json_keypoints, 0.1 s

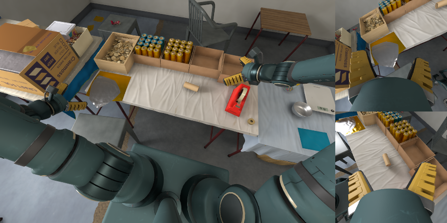R 576 -134 284, 45 69 -57, 89 -41 22, 87. L 295 505 230, 86 -12 -50, -36 -83 -42, 78. Camera 72 18 743, 45 13 -88, 28 -96 0
{"right": {"points": [521.3, -216.8, 351.4, 528.2, -112.3, 272.0, 623.2, -155.8, 295.1]}, "left": {"points": [192.5, 519.0, 289.9, 277.6, 463.6, 209.2, 313.1, 545.6, 250.4]}}

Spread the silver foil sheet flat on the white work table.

{"left": {"points": [194.4, 517.1, 267.8, 279.8, 473.0, 180.8, 316.3, 546.0, 234.8]}}
